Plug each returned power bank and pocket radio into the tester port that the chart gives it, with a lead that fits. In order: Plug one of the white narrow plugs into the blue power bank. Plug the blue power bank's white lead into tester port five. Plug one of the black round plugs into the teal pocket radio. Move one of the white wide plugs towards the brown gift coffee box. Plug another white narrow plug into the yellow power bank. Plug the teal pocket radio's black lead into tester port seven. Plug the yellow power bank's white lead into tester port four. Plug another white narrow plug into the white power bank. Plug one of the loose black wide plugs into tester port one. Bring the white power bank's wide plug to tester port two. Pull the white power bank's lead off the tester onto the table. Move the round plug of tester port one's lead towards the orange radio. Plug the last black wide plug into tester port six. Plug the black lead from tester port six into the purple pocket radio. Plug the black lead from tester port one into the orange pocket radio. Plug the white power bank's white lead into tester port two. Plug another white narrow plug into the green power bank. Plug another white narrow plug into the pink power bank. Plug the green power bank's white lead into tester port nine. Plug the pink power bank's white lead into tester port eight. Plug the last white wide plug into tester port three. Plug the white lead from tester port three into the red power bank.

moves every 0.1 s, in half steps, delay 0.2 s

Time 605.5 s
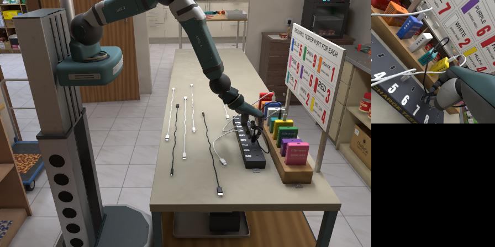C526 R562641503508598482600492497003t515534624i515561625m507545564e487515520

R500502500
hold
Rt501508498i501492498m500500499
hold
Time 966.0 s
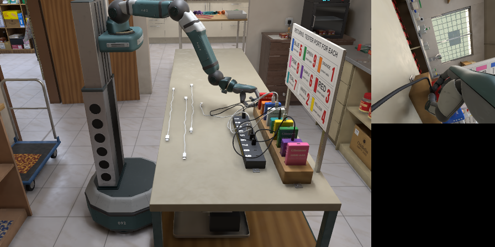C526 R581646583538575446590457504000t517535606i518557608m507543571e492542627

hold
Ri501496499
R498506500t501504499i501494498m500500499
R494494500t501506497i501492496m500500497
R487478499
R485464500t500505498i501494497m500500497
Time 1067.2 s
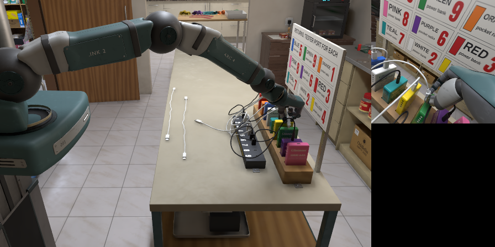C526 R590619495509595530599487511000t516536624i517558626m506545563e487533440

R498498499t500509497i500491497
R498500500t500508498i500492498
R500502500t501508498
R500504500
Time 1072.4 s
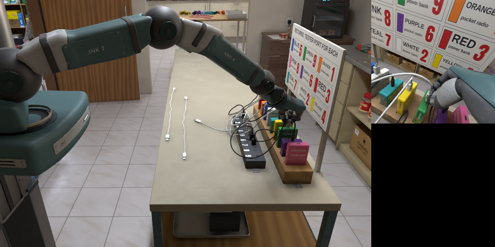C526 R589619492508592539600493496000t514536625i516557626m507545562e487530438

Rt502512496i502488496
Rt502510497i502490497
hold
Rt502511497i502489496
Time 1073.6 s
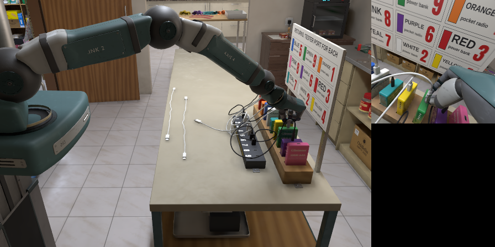C526 R589619492508592539600493496001t514536625i516558626m507545562e487530438

Rt502518493i503482493
R500504500t503520493i503480492
Rt503522492i504478491
Rt503523491i503477490
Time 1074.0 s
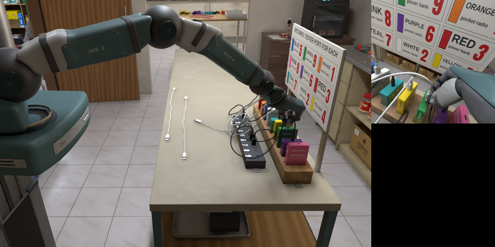C526 R589619492508592539600493496000t515537625i517558626m507545562e487530438

hold
hold
R500506500t504529487i506471486
Rt504531486i506470485
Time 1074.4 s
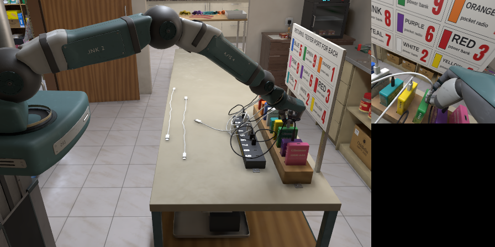C526 R589619492508592539600493496000t515537625i516558626m507545562e487530438

R500508500499500502500i506469485
R502510501
R502510501499500502500
R502510501499500504500
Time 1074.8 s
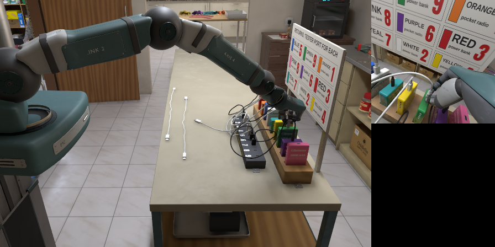C526 R589620492508592539600493496000t514537625i516557626m507545562e487531438

R502512501497498503500
R500514500497498503500
hold
hold
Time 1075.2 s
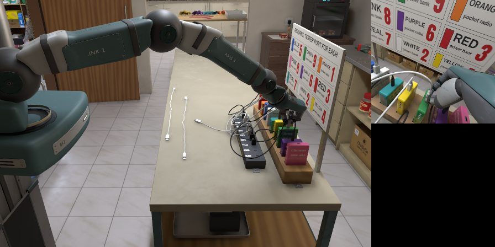C526 R590620492506592538600495497000t514537625i516557626m507545562e487532438

R500514500502502501500t505534483i506467482
R501514498505506503500t505536482i507465481
R501516498505506503500t505536481i507465480
R502518500
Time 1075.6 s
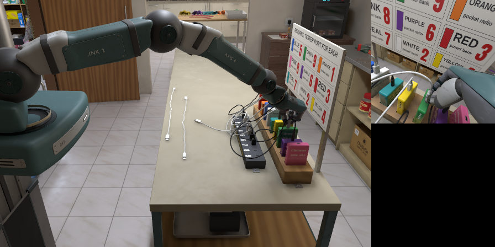C526 R590620492506592539600495495000t515537625i516557626m507545562e487532438

R500518500
R500520500499500502500
hold
hold
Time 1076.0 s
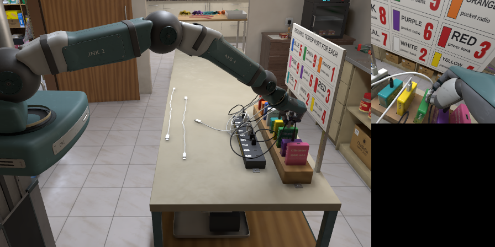C526 R590620492506591540600496494000t515537624i516557626m507545562e487533438

R500520500500500502500
R500524502500502502500
R498526500
R498522500500502502500
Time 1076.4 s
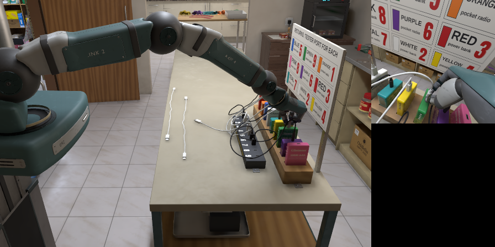C526 R590621492506591541600496493000t515537624i516557626m507545562e487534438

hold
hold
R498514500t505535482
R498508500t504526489i505474487m500500502
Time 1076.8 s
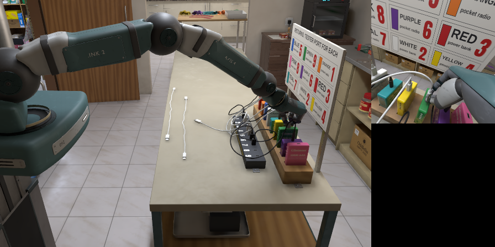C526 R590621492507591542600496492000t515537624i516558626m507545562e487534438

Rt501506497i501493496m500499505
R500508500t500492500i499507499m500499509
R500508500500500500500t500489500i499508500m500499506
R500502500t500489500i499508500m499500504
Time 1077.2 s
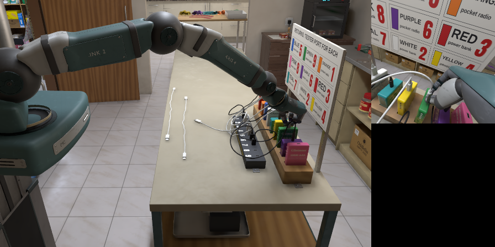C526 R590621492506591541600497492001t515536624i516560625m507543568e487533438

R499486494t501495500m499500505
R499472488i500501500m499501505
R496460483500502500500m500501505
R490450478t500501500
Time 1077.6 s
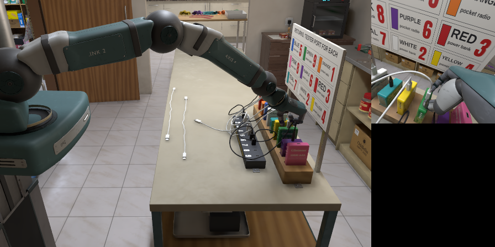C526 R590619491506591541600497492014t515526624i515567625m506543574e487530438

R476436471500502500500i500499500m500500501
R461428467500504500500m500500498
R437440470504504501500
R415460480506504500500
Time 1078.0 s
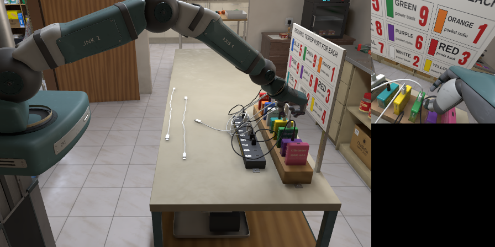C526 R585606485508591541599496490013t515527624i515567625m506544576e483514434

R401484490508502500500
R394502498508500500500
R391510502508500500500
R389514503510500500500
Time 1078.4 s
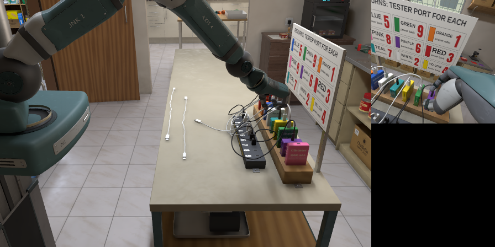C526 R565601482509588546599496488013t515527624i515566625m506544575e473497432

R389520503511500501500
R389526503511500501500
R392532504511498501500
R396538505511498501500
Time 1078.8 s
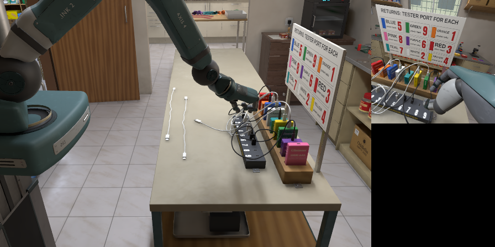C526 R542605482510584553599496487013t515527624i515566625m506544575e466489433

R400546504511498501500
R402552502511498501500
R406560503511496501500
R412568503513496501500
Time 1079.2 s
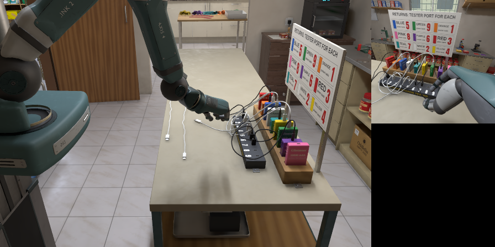C526 R520614482509580560599498488013t515527624i515566625m506544575e465491437

R425578504513498501500
R437588503511498501500
R453590501509498502500
R463588501506500500500
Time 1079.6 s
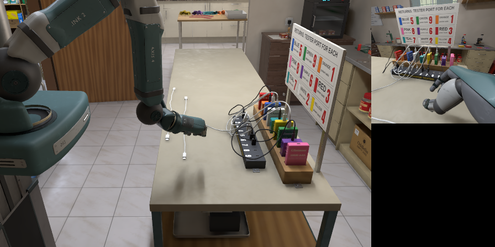C526 R504630482507574566599499490013t515527624i515566625m506544575e471505447

R473574500506500500500
R481554499504500501500
R489528499
R496510499
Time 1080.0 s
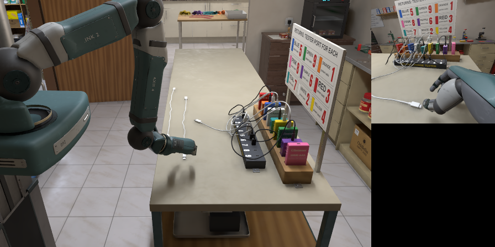C526 R498646483507572570600500490013t515527624i515566625m506544575e475523454

hold
hold
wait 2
R501510520498496500500t500501500i500498500
R502520543498490500500t500507499i501493498m500500498
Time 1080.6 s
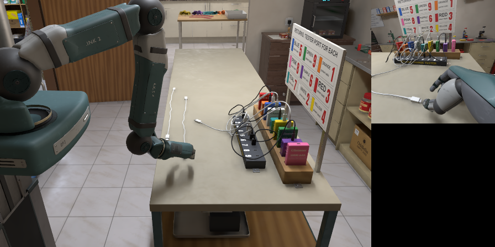C526 R497647482507571570600500490013t515527624i515566625m506544575e476525454

R502524551496488499500t500502500i500497500m500500499
R503522545496490499500t501507498i501493498m500500498
R502518533498494500500t499497501i499503501m500500501
R501514520500496500500i499504501
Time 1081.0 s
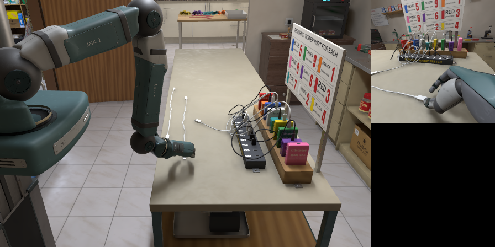C526 R498651491502573568600500497007t515531624i516562625m506544573e473528459

R500512515t499496501
R500510510500498500500
R500506506
hold
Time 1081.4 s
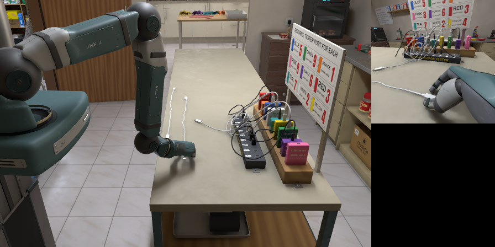C526 R498655495500573568600500500010t515529624i515565625m506544574e472530460

Rt499499501i500501500
Rt499498501
Rt499504500i500496500
Rt499504500
Rt499505500i500495500
Rt499505500i501495500
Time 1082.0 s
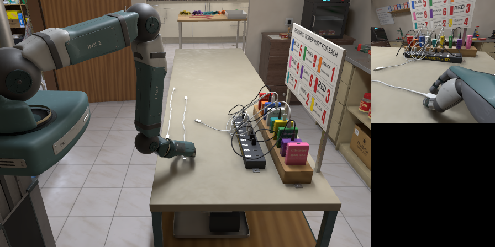C526 R498655496500573568600500500008t516531624i515563626m506544574e472530460

Rt499505500i501495500
Rt498505500i500494500
Rt499503499i500496499m500500499
Rt499505498i501494498m500500497
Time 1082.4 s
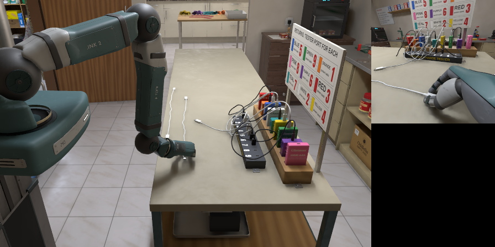C526 R498655496500573568600500500002t517535625i516560626m506544574e472530460

hold
Rt499509498i501492498m500500497
Rm500500497
hold
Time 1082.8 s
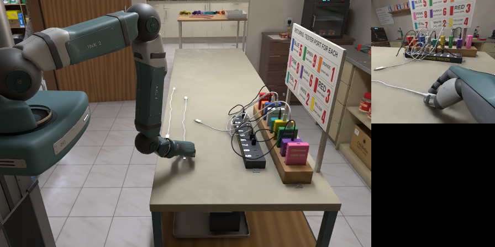C526 R498655496500573568600500500001t517535625i516558626m506544571e472531460

R502502500496498501500m500500497
R502502501481488499500
R503500505466476494500
R503500505457470494500
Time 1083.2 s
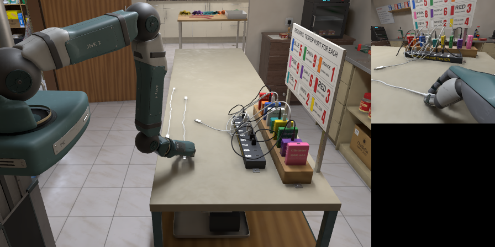C526 R498655496498577564600499504001t517535625i516558626m506544568e472528460

R505500505457468494500
R503500505461464491500
R503502505464462488500
R503502505468460485500
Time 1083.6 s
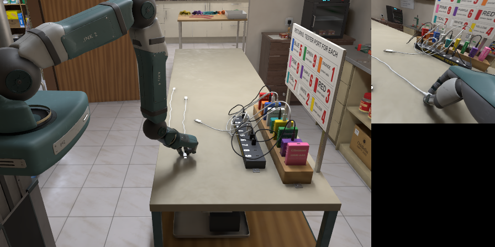C526 R498654497491592537596498528001t518535625i516558626m506544568e470520459

R503504505469460485500t496508498m500500499
R503504505469458485500
R503504503471458484500
R501504504475458482500
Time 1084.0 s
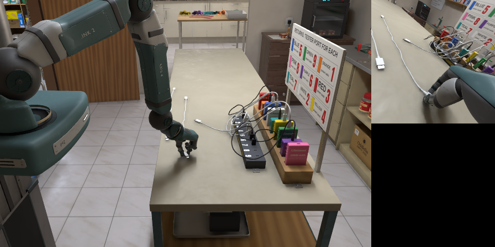C526 R499654497494599513583498555001t519535625i516558626m506544567e468517459

R500504502478458477500
R500506502480456476500
R500506502479458474500
R500508500481458474500
